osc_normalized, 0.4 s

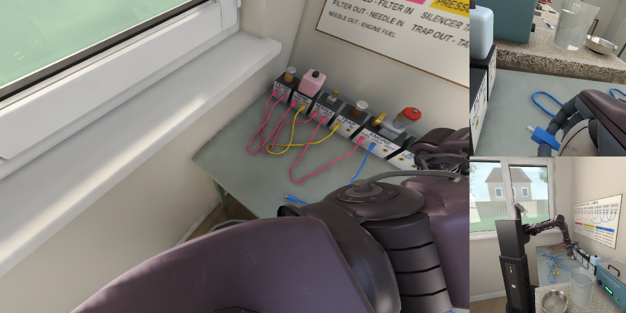R 48 -589 48, 0 -41 -91, -100 0 0, 3, tips 15 28 90, 15 49 91, 5 38 52, -8 36 47, -19 35 42. Base. Head -19 62. Camera 110 -25 521, 44 -15 -88, -33 -94 0

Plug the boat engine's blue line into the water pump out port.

[-0.006, -0.032, -0.017, 0.133, -0.297, 0.138, 1.00, 0.000, 0.000, 0.000, 0.000, 0.000, 0.000, 0.000, 0.000, 0.000, 0.000, 0.000, 0.000, 0.000, 0.000, 0.000, 0.000, 0.000, 0.000, 0.000, 0.000]
